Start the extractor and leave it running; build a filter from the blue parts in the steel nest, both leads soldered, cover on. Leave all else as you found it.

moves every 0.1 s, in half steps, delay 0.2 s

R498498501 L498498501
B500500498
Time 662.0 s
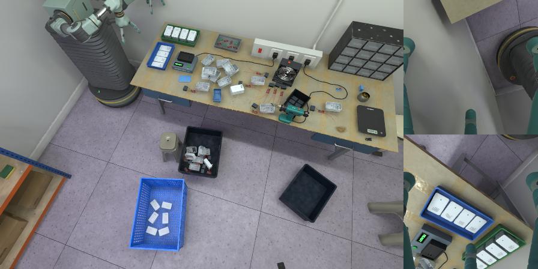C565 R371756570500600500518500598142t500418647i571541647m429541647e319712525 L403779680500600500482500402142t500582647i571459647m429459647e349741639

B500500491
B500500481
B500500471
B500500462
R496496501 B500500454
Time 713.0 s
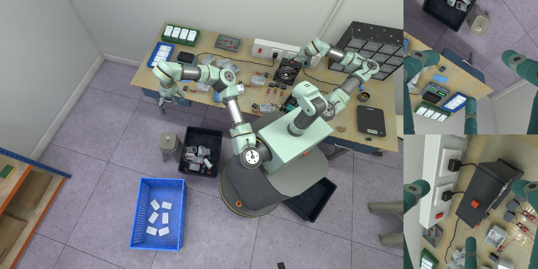C565 R663754504510586551456549425112t500436646i556532646m444532647e717712438 L464714402493599512442506419088t500552647i545474647m455474647e529687406

hold
hold
hold
hold
hold
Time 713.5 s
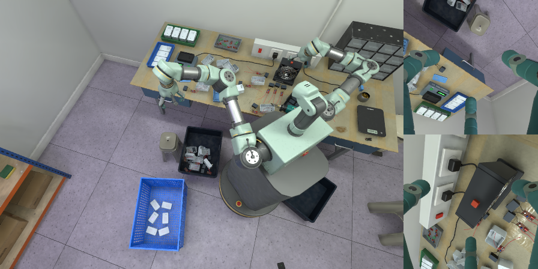C565 R663754504510586551456549425112t500436646i556532646m444532647e717712438 L464714402493599512442506419088t500552647i545474647m455474647e529687406

hold
B500499502
B501497509
B503494521
B506491534
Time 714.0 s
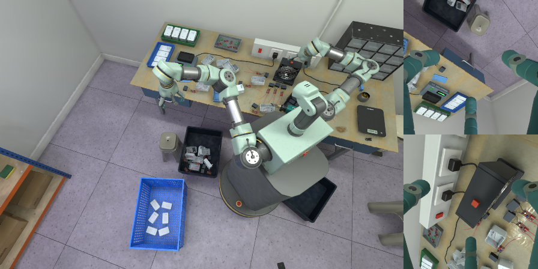C565 R661754505509586551456550425112t500436646i556532646m444532647e716712439 L464714401493599512443506418088t500552647i545474647m455474647e529687405

B508488545
B509485555
B510482564
B511480572
B513479577
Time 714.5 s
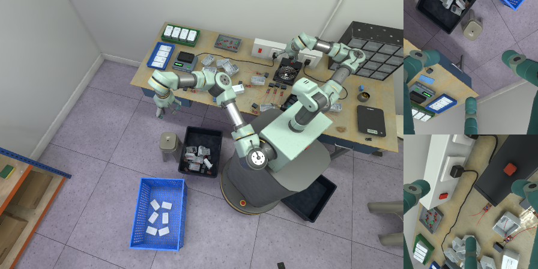C565 R640754518502586552468549419112t500436646i556532646m444532647e706712457 L459715386491599511455506411088t500552647i545474647m455474647e524687401

B513479580
B513479581
B513479579
R500494496 B513479576
B512481570
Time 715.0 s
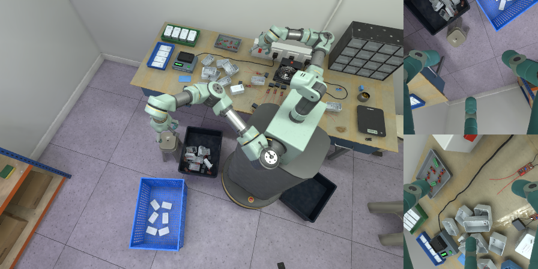C565 R590754532486586550494549413112t500436646i556532646m444532647e668712498 L459714352488599508485506401088t500552647i545474647m455474647e515687384

B510483563
B508485554
B507488544
B505491532
B503495519
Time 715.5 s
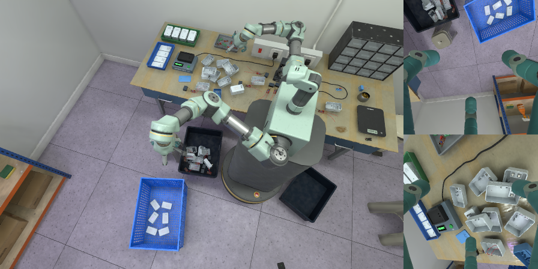C565 R556754534477586546512549414112t500436646i556532646m444532647e642712514 L464714330487599505505506400088t500552647i545474647m455474647e513687375

hold
hold
hold
hold
hold
